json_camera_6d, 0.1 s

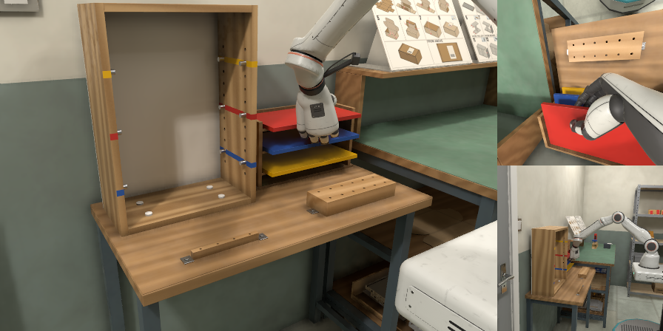R 234 -139 1218, 23 -6 97, 14 99 3, 30, tips 22 41 177, 30 92 178, 5 92 178, -18 93 173, -39 96 155. Base. Camera 480, 0 -94 -35
{"arm": {"position": [0.234, -0.139, 1.218], "rotation": [0.963, -0.129, -0.237, 0.139, 0.990, 0.027], "gripper": 0.030, "thumb": [0.022, 0.041, 0.177], "index": [0.030, 0.092, 0.178], "middle": [0.005, 0.092, 0.178], "ring": [-0.018, 0.093, 0.173], "little": [-0.039, 0.096, 0.155]}, "base": [0.000, 0.000, 0.000]}

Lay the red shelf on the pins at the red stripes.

{"arm": {"position": [0.234, -0.140, 1.218], "rotation": [0.963, -0.129, -0.236, 0.139, 0.990, 0.030], "gripper": 0.030, "thumb": [0.022, 0.042, 0.177], "index": [0.030, 0.092, 0.178], "middle": [0.005, 0.090, 0.178], "ring": [-0.018, 0.091, 0.173], "little": [-0.039, 0.094, 0.155]}, "base": [0.000, 0.000, 0.000]}
